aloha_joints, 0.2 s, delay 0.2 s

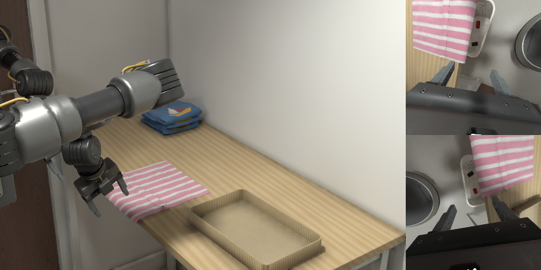R joints 96 5 -119 130 -72 -38 130, 428 -75 81, 42 12 -90, 91 -13 40, 82. L joints 90 35 -112 129 -58 -35 75, 463 165 81, 36 -22 -90, -91 14 -40, 82. Torso joints 761. Base. Camera -308 -1212 867, 63 66 -41, 73 -69 0
[1.575, 0.610, -1.950, 2.248, -1.008, -0.602, 1.311, 0.75, 1.675, 0.084, -2.078, 2.265, -1.249, -0.658, 2.267, 0.74, 0.761, 0.000, 0.000, 0.000]

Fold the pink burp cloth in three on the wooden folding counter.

[1.461, 0.631, -1.946, 2.199, -0.897, -0.786, 1.147, 0.75, 1.601, 0.048, -2.159, 2.209, -1.281, -0.849, 2.276, 0.75, 0.761, 0.000, 0.000, 0.000]
